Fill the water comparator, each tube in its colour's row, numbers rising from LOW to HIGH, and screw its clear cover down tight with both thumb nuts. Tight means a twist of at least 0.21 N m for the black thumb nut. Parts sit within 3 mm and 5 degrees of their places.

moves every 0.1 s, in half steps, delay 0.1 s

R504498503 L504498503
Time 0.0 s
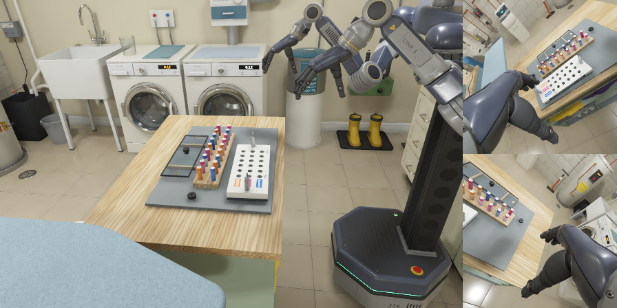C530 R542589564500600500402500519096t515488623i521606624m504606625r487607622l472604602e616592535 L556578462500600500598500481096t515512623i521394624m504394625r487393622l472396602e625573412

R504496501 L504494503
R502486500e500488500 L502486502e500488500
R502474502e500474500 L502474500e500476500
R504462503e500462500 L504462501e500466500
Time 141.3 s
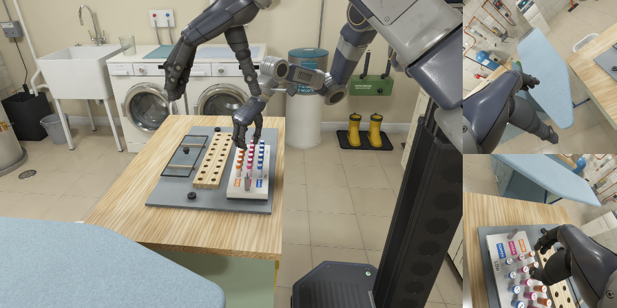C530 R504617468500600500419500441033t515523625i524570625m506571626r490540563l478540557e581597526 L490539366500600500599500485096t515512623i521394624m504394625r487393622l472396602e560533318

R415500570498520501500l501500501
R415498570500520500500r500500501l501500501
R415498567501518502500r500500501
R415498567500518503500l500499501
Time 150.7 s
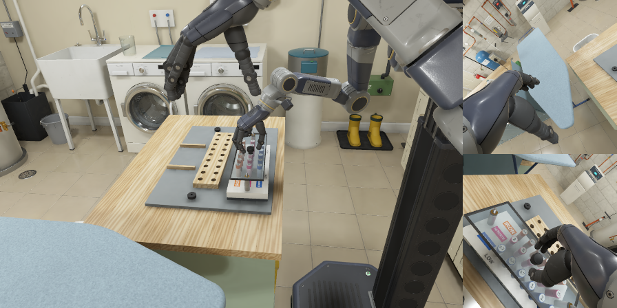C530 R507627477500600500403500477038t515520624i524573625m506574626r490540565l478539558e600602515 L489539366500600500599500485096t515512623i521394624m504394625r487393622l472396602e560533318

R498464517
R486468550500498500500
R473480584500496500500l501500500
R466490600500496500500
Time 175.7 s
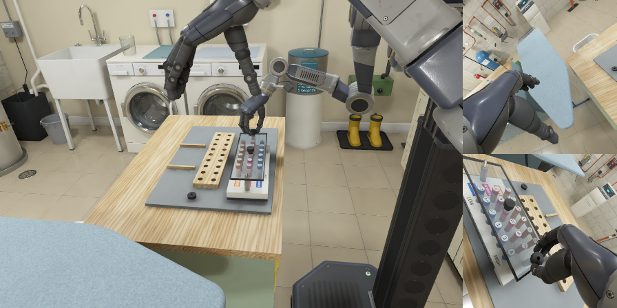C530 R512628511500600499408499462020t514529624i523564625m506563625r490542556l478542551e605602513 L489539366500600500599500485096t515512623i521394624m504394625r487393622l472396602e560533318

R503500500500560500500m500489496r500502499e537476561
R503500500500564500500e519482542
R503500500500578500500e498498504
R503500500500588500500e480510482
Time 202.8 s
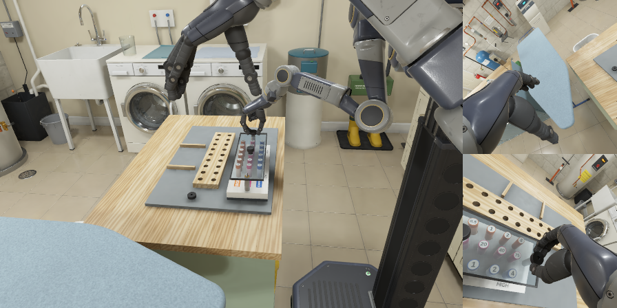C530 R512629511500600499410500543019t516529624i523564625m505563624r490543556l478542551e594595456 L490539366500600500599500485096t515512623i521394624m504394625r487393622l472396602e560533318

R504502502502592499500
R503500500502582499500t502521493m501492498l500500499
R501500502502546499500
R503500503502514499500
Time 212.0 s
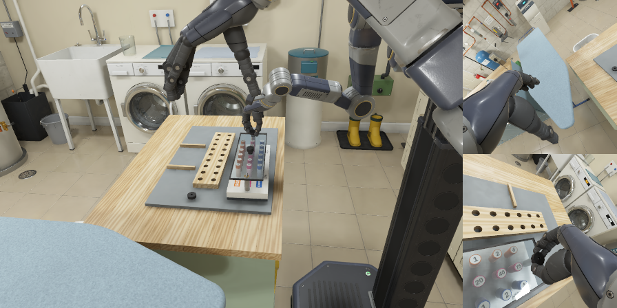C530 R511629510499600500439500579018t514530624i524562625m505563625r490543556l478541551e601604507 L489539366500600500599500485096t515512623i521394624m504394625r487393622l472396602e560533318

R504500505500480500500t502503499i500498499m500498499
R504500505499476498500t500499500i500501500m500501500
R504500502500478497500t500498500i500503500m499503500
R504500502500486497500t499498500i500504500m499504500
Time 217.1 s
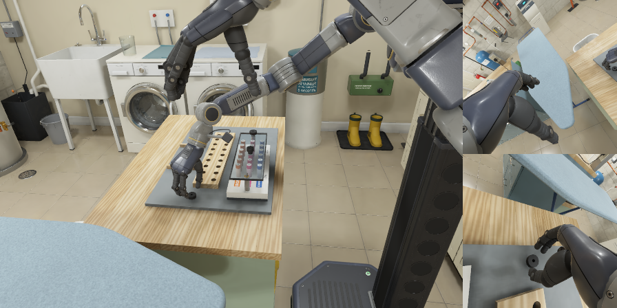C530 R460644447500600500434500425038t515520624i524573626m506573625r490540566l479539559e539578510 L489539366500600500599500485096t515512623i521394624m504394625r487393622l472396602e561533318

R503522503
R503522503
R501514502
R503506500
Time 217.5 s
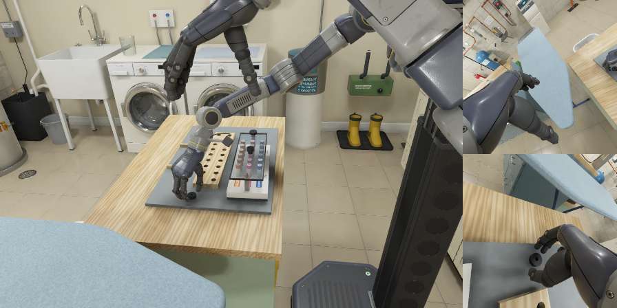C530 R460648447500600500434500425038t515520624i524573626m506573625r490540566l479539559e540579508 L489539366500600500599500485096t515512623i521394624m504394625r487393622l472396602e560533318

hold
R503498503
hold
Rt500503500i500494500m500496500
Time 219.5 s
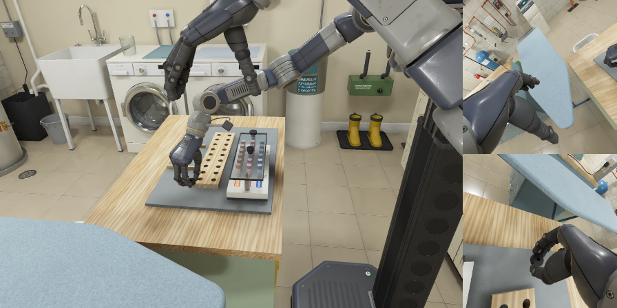C530 R461633447500600500443500418020t515527624i524562625m506563625r490540560l479540554e538576513 L489538366500600500599500485096t515512623i521394624m504394625r487393622l472396602e561533318

R589448495500462500500t502521494r500501498l500501498e520506538
R604472495499460498500e528516534
R611490494500460497500i498489496r499501499l500501499e534522529
R610498493500464497500t502521493l500501499e537524524
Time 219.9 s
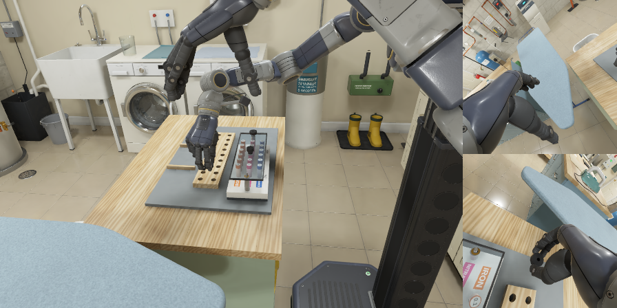C530 R478621446499600500469499405020t515527624i524561626m506563625r490541557l478541552e542576522 L489539366500600500599500485096t515512623i521394624m504394625r487393622l472396602e561533318

R597506493499478498500e539526520
R581510495r500502499
R556514499
R533516499502492499500
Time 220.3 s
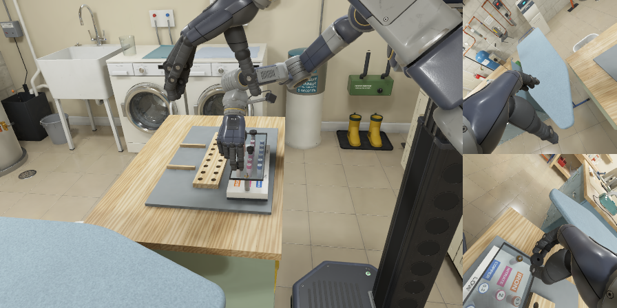C530 R499622444499600499485499401020t515527624i524561626m506563625r490542556l478542551e552582527 L489539366500600500599500485096t515512623i521394624m504394625r487393622l472396602e561533318

R514512499502456499500
R506506501502418499500
R500500500499400498500
R500498500499396498500
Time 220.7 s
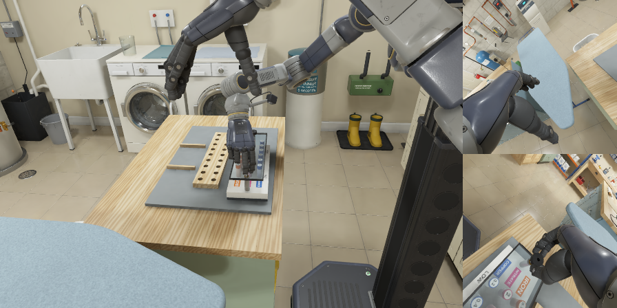C530 R503625444500600501518501402019t515527624i524561626m506563625r490543556l478542551e547580525 L490538366500600500599500485096t515512623i521394624m504394625r487393622l472396602e560533318

R503496500500396500500
R503498500500396500500e436442415
R503498500499396498500
R503498500499404498500
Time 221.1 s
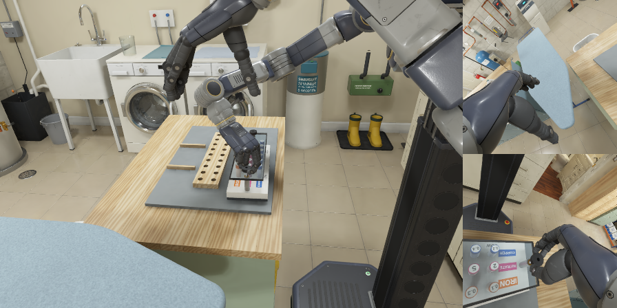C530 R503625444500600501582500443019t515527624i524561626m506563625r490543556l478542551e532568509 L489539366500600500599500485096t515512623i521394624m504394625r487393622l472396602e561533318

R503498500498442501500
R503498503500480503500
hold
R501500504500500500500
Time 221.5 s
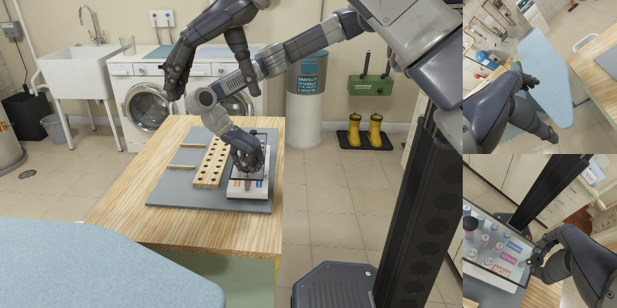C530 R503624444500600500599500486019t515527624i524561626m506563625r490543556l478542551e527563497 L489539365500600500599500485096t515512623i521394624m504394625r487393622l472396602e560533318

R501500502
hold
hold
hold
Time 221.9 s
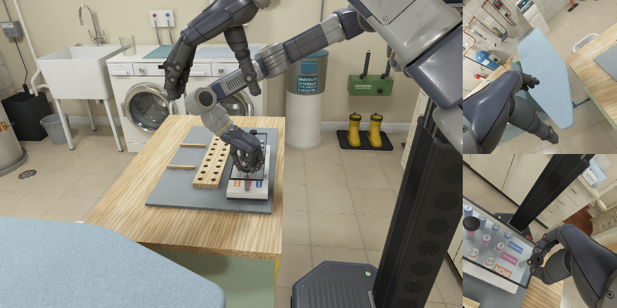C530 R503625444501600500599499486019t515527624i524561626m506563625r490543556l478542551e527563497 L489539366500600500599500485096t515512623i521394624m504394625r487393622l472396602e560533318

R503502503
R504504505
R504506505
R504510502
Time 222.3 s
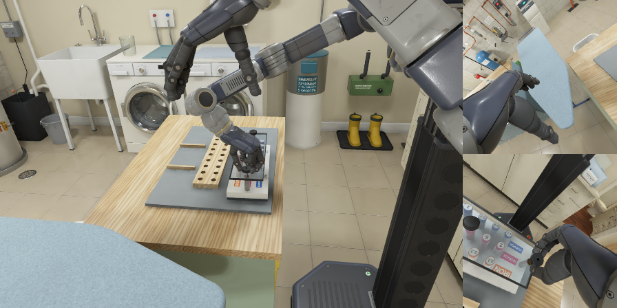C530 R503625444500600500599500486019t515527624i524561626m506563625r490543556l478542551e527563497 L489539366500600500599500485096t515512623i521394624m504394625r487393622l472396602e560533318

R503512500
R504512502
R504508502
hold
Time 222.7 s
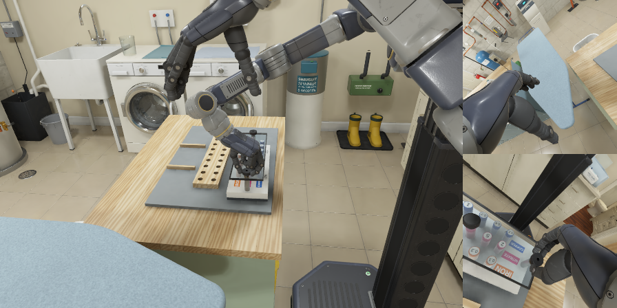C530 R503628444500600500599500486020t516527624i524561626m506563625r490543556l478542551e528564497 L489539366500600500599500485096t515512623i521394624m504394625r487393622l472396602e560533318

hold
hold
hold
R503500500500526500500e502504522
R503500500500556500500t500521493
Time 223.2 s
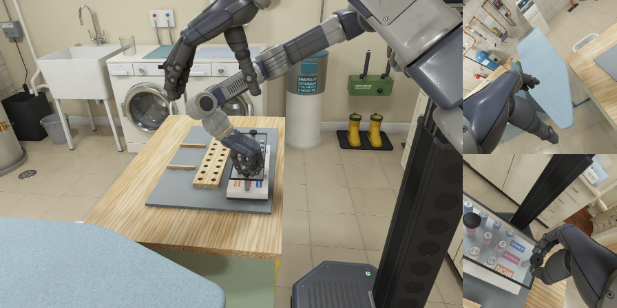C530 R503628444500600500599500484020t516527624i524561625m506562625r490543556l478542551e528564497 L489539366500600500599500485096t515512623i521394624m504394625r487393622l472396602e561533318

R503502500500584500500
R503502500498602501500e549548589
R501502502498610501500
R501502502500612500500
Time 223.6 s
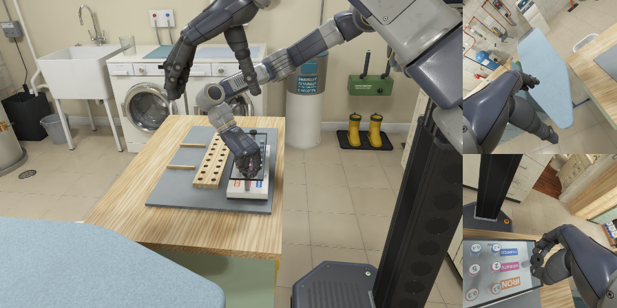C530 R503628444500600500568500427020t514527624i524561625m506563625r490543556l478542551e534571512 L489538366500600500599500485096t515512623i521394624m504394625r487393622l472396602e560533318

R501502502500612500500e582554565
R501502502501612502500t503521494
R500502503500610500500
R500502503498606501500
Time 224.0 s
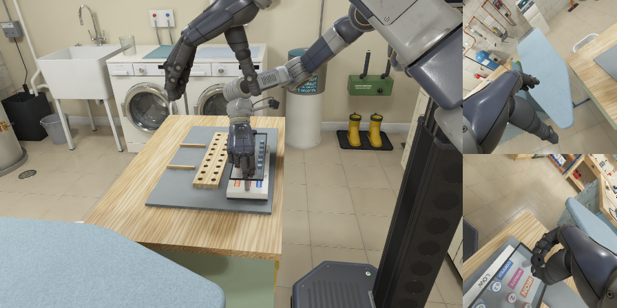C530 R503628444500600501492501400019t513527624i524561625m506563625r490543556l478542551e551582526 L490539366500600500599500485096t515512623i521394624m504394625r487393622l472396602e561533318

R500502503501606502500
R500500503500606500500
R500500503500608500500
R501500504501612502500
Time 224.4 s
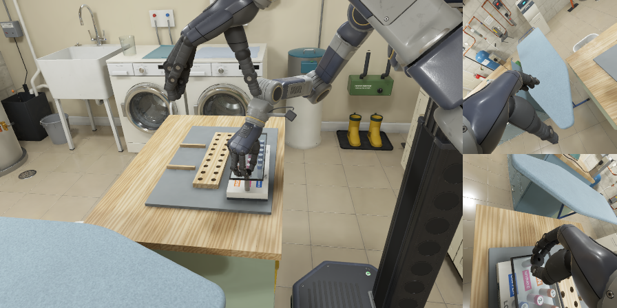C530 R503628443501600500423500436019t514527624i524561625m506563625r490543556l478542551e568594522 L489539366500600500599500485096t515512623i521394624m504394625r487393622l472396602e560533318

R501500504501612502500t504521494e500520433
R502500506501612502500
R502502506501612502500
R502500506500610500500e429478432
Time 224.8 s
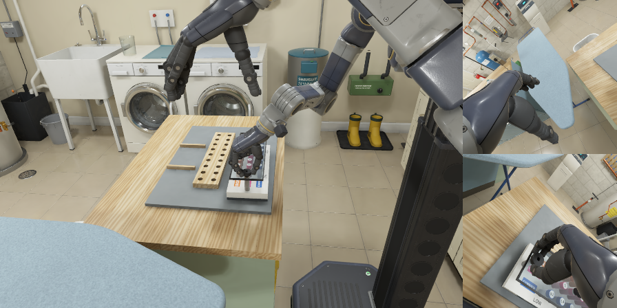C530 R502628444500600500401500514019t515528624i524561625m506563625r490543556l478542551e569599508 L489539366500600500599500485096t515512623i521394624m504394625r487393622l472396602e560533318

R503500503500574500500
R503500503503530500500
hold
hold
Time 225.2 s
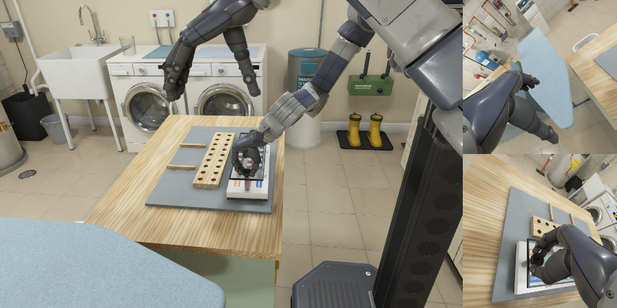C530 R502628444500600500416500555020t515527624i524561625m506563625r490543556l478542551e559596498 L489539366500600500599500485096t515512623i521394624m504394625r487393622l472396602e560533318

hold
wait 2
R504500502500498500500t501514496i498492497m500493497
R503500503500496500500t500503499i500498499m500498499
R503500503500494500500t500499500i500501500m500501500
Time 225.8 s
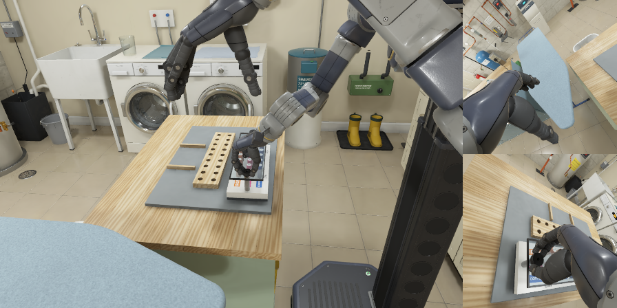C530 R502628444500600500416499555020t515527624i524561625m506563625r490543556l478542551e559596498 L489539366500600500599500485096t515512623i521394624m504394625r487393622l472396602e560533318

R504500502500492500500t500498500i500502500m500503500
R504498502500474500500t500497500i500503500m500504500
R503498503500452500500t500495500i500507500m500505500r500499501l500500501
R503498503499424498500i500510500m500507500r500498504l500498504
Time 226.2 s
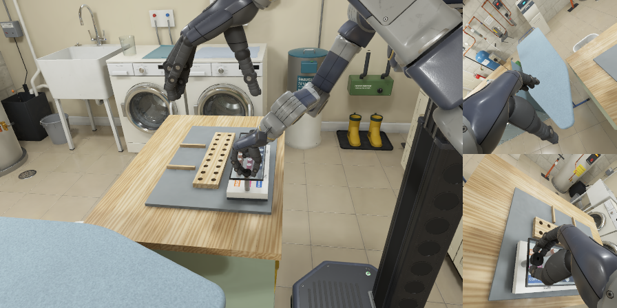C530 R503628444500600501411500545025t515525624i525564625m506566625r490543556l478542551e561597500 L489539366500600500599500485096t515512623i521394624m504394625r487393622l472396602e560533318

R501496502499402498500i499507500r500499503l500499503e555514558
R501494502498392501500r500499506l501498505
R503494500498390501500l500500503e519490562
R502496499498392501500r500500504l500500503
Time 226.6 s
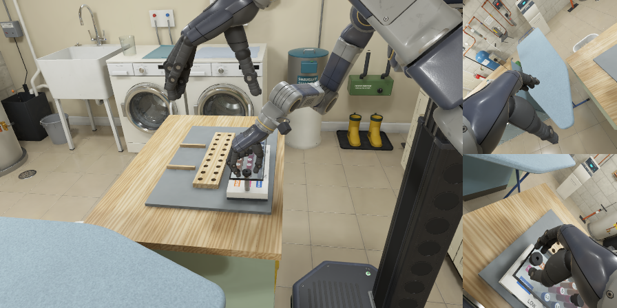C530 R503628444501600501402501479037t515521624i524573625m506573625r490541560l478540555e572600511 L490538366500600500599500485096t515512623i521394624m504394625r487393622l472396602e560533318

R501496502498394501500r500500502l500500502
R503498503499392498500r500500502
R501498504499390498500
R501498502499390498500r500499501l501500501
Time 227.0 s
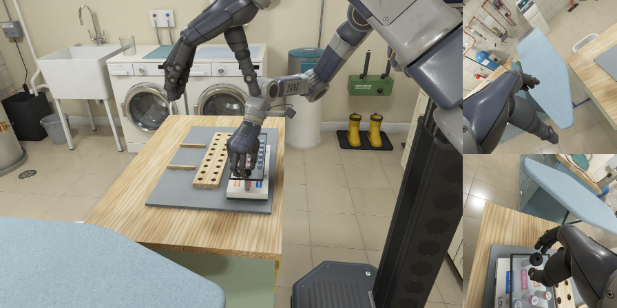C530 R503628444500600501448501414038t515520624i524573625m506573625r490541564l478540558e564591525 L489539366500600500599500485096t515512623i521394624m504394625r487393622l472396602e560533318

R500496500499390498500m501500500r500499501
R502496499496390498500
R502496499496390498500l500499501
R502498499499390498500
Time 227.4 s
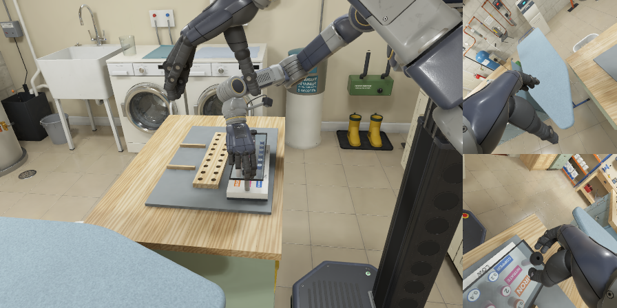C530 R503628444500600501528501404038t515520624i524573625m506573625r490540566l479540559e545578523 L489539366500600500599500485096t515512623i521394624m504394625r487393622l472396602e561533318

R502500499500390500500e427438410
R503500500500390500500
R501500502500396500500
R503498500500432500500
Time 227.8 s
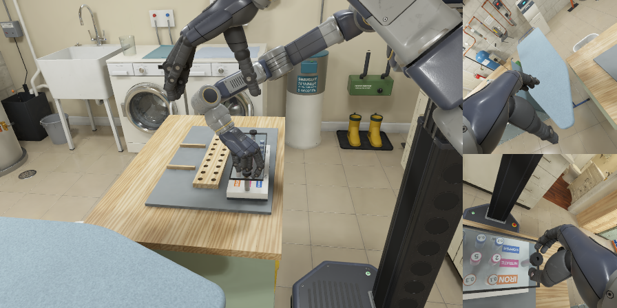C530 R503628444500600500590500457038t515520624i524573625m507573625r490540566l478539560e530566504 L489539366500600500599500485096t515512623i521394624m504394625r487393622l472396602e561533318

hold
R503500503500496500500
hold
hold
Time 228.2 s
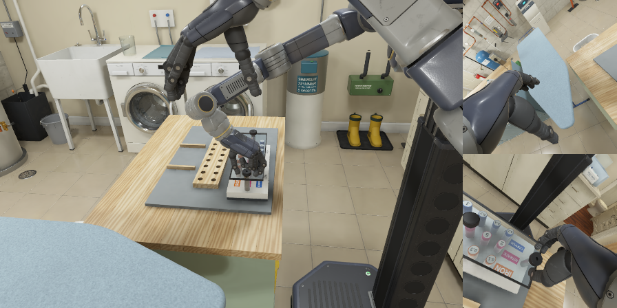C530 R503628444501600500599499486038t515520624i524573625m507573625r490540566l478539560e528563496 L489538366500600500599500485096t515512623i521394624m504394625r487393622l472396602e560533318

hold
hold
hold
R504500502
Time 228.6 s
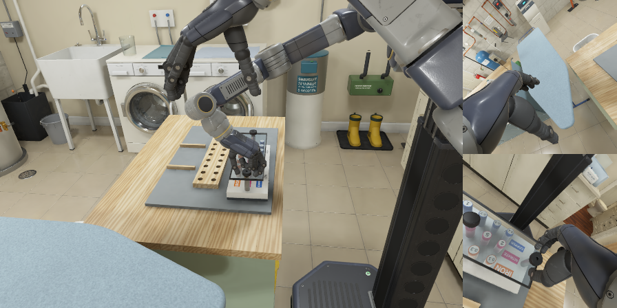C530 R503628444501600500599499486038t515520624i524573625m507573625r490540566l478539560e527563496 L489539366500600500599500485096t515512623i521394624m504394625r487393622l472396602e560533318

hold
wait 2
Rt500503500i500497500m500497500
Rt500505500i500495500m500495500
Ri500495500
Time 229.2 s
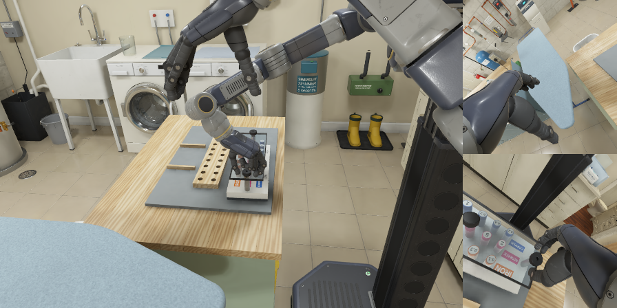C530 R503628444501600500599499486036t516521624i524572625m507572625r490540566l478539560e528563496 L489539366500600500599500485096t515512623i521394624m504394625r487393622l472396602e560533318

Rt499504500i500495500m500495500
Rt499504500i500495500m500495500
Ri500495500m500495500
Rt500499500i500495500m500495500
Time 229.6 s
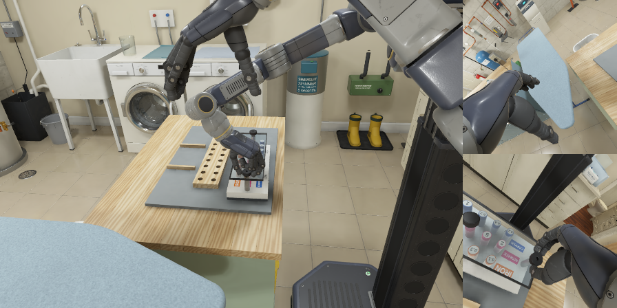C530 R503628444501600500599499486025t515526624i524566625m507566625r490540566l478539560e528563496 L489539366500600500599500485096t515512623i521394624m504394625r487393622l472396602e560533318

Rt500503499i500498499m500499499
R501500502t501512497i499495498m499496498r500500498l501500498
Rt502521494i498492497m499493497r500500497
R501498502498502501500t502522494i498490497m499491497r500500497l501500497
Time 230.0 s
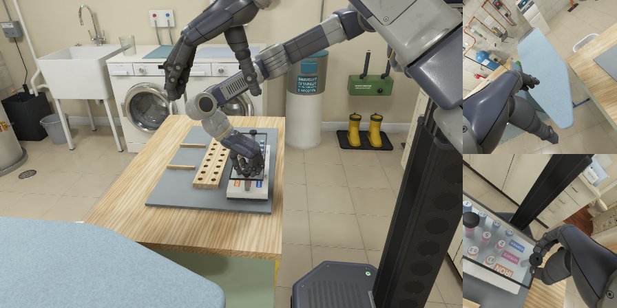C530 R503628444501600500599499486022t515526624i524564625m507564625r490540566l479539559e528563496 L490538366500600500599500485096t515512623i521394624m504394625r487393622l472396602e560533318

R503498500498524501500i498489497r500500497
R504498502500552500500r500500497l501500497e512516547
R504498502500578500500i499488496r500500497
R504500502500598500500r500500497l500500498
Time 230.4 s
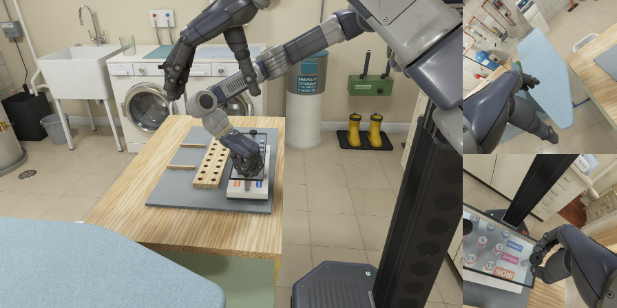C530 R502628444500600500594500467020t514528624i523564625m506562625r490540562l479539556e529565501 L489539366500600500599500485096t515512623i521394624m504394625r487393622l472396602e560533318

R504500502500608500500r500501497l500500498e560552593
R504500502500610500500
R504500502500610500500t504521493r500501498l500501498
R504500502501610502500e584552553
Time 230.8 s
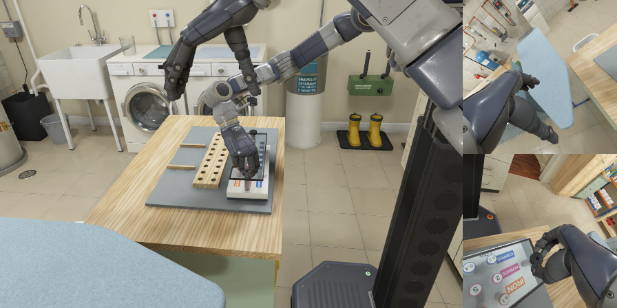C530 R502628444500600500543500410019t513528624i525563625m506562625r490540558l479539553e541576520 L489539366500600500599500485096t515512623i521394624m504394625r487393622l472396602e561533318

R504502502501608502500
R504502502498606501500t506521494m500491496r499501499l500501499
R504500502498604501500
R504500499500604500500
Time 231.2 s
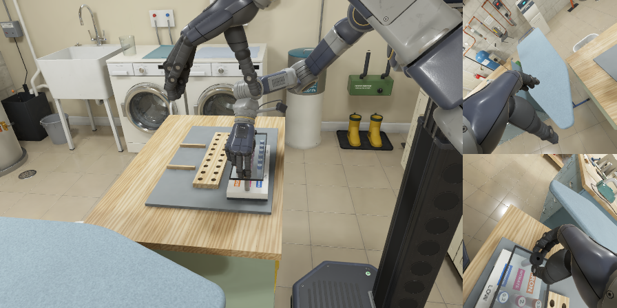C530 R502628444500600500464500407019t513528624i525563625m506563625r490541557l479540552e559587527 L489538366500600500599500485096t515512623i521394624m504394625r487393622l472396602e561533318

R504500499503606500500r500502499l500501499
R504500499503608500500
R503500500501610502500e503522431
R503500500501610502500
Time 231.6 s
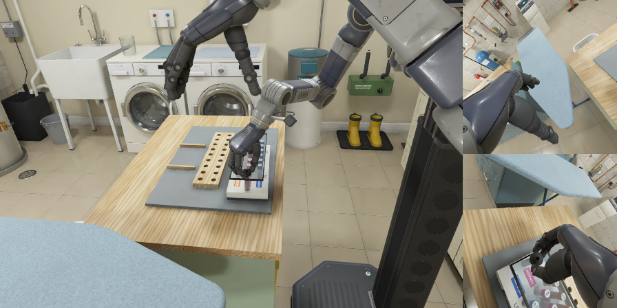C530 R503628444501600500408501461019t513528624i525563625m506562625r490543556l478542551e572598515 L489538366500600500599500485096t515512623i521394624m504394625r487393622l472396602e560533318

R503502500503610500500
R503500500503610500500e428478427
R502500499503578500500t506521493i497489497
R502498499503532500500
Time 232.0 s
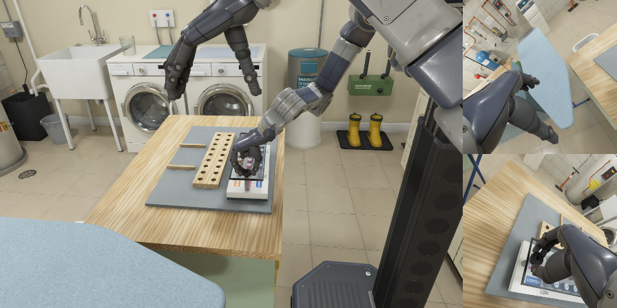C530 R503628444500600499409501542019t513528624i525563625m506562625r490543556l478542551e562597501 L490538366500600500599500485096t515512623i521394624m504394625r487393622l472396602e560533318

R503498500
R503500500501500502500
hold
hold
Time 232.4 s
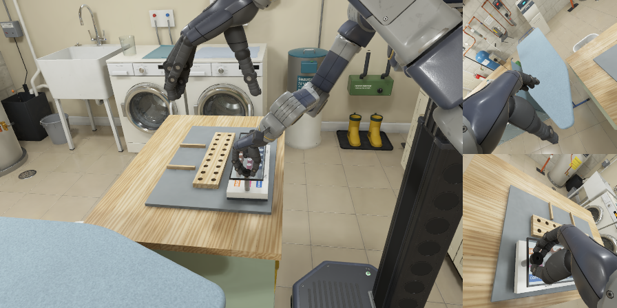C530 R503628444500600499417500555020t514528624i524563625m506563625r490543556l478542551e560596498 L489538366500600500599500485096t515512623i521394624m504394625r487393622l472396602e560533318

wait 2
Rt505519494i498489496m500492497
R502500499502496499500t502509498i499495499m500496499
R502500499502494499500t500499500i500501500m500501500
R502500499502490499500t500498500i500502500m500502500
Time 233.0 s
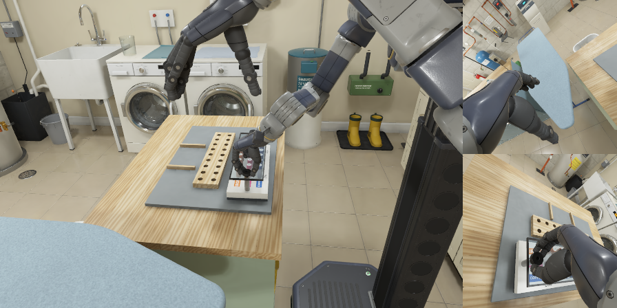C530 R503628444500600499416500555020t514528624i523564625m506563625r490543556l478542551e560596498 L489538366500600500599500485096t515512623i521394624m504394625r487393622l472396602e560533318

R503500500501472502500t500497500i500503500m500503500
R501498502501450502500t501497500i500504500m500504500
R503498503502422499500t501494500i500507500m500507500r500499502l500499501e542514551
R503498503502400499500t501496500r500498506l501498505
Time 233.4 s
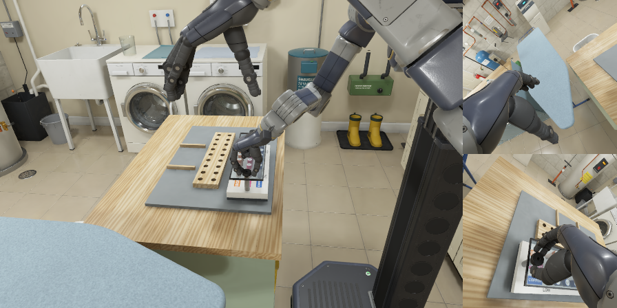C530 R502628444500600500407500536027t514525624i524567626m506567625r490543556l478542551e563598502 L489539366500600500599500485096t515512623i521394624m504394625r487393622l472396602e560533318

R504496502500392500500m501504500r500499504l500499504e545504561
R504496502498390501500r500497504l500500504
R501496502498392501500r500498504l501499504e483470571
R501498502500394500500l501499504
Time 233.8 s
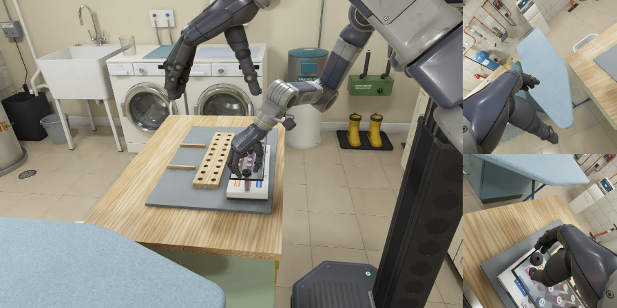C530 R503628444500600500409500459037t515521624i524573626m506573625r490541561l478540555e572599515 L490538366500600500599500485096t515512623i521394624m504394625r487393622l472396602e560533318

R501500504500394500500
R501500504499394498500r500500502
R503500503499394498500l500500501
R503500500499392498500r500501501
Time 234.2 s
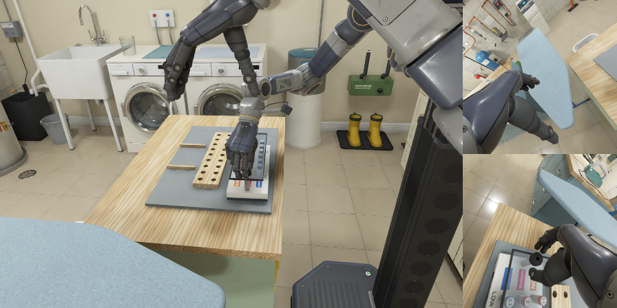C530 R503628444500600501465501406037t515521624i524573626m507573625r490539565l479539559e559587528 L489539366500600500599500485096t515512623i521394624m504394625r487393622l472396602e560533318

R502498499499390498500r500501501
R502498499499388498500
R502498499499388498500
R503500500500390500500
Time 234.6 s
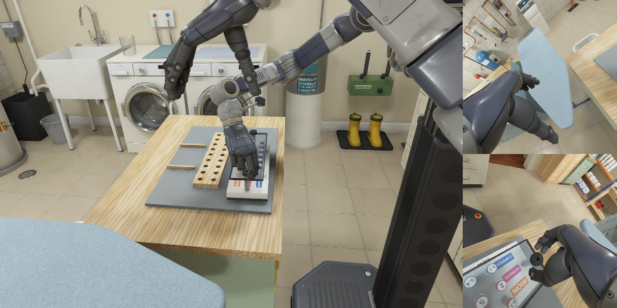C530 R503628444500600500546500411037t515521624i524573626m507573625r490540566l478539560e541575520 L489539366500600500599500485096t515512623i521394624m504394625r487393622l472396602e561533318

R501500502498390501500e442444400
R501500502500394500500
R503498500500428500500
R504500502500472500500
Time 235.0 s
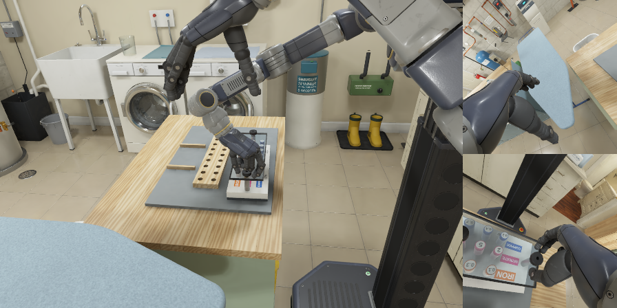C530 R502628444500600500596500473037t515521624i524573626m507573625r490540566l478539560e528564500 L489538366500600500599500485096t515512623i521394624m504394625r487393622l472396602e561533318

hold
R501500504
hold
Rt500502500i500497500m500498500
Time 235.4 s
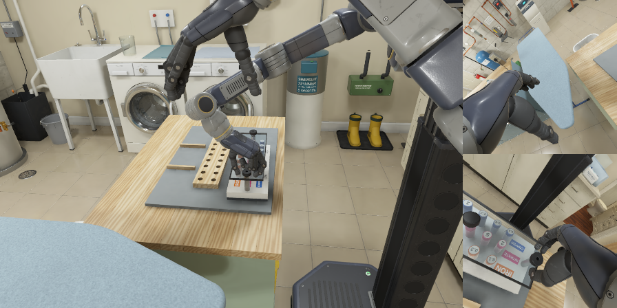C530 R503628444501600500599499485037t515521624i524573626m507573625r490540566l478539560e527563496 L489538366500600500599500485096t515512623i521394624m504394625r487393622l472396602e560533318

Rt500505500i500494500m500495500
Ri500494500
Rt500504500i500494500m500495500
Rt500504500i500494500m500495500
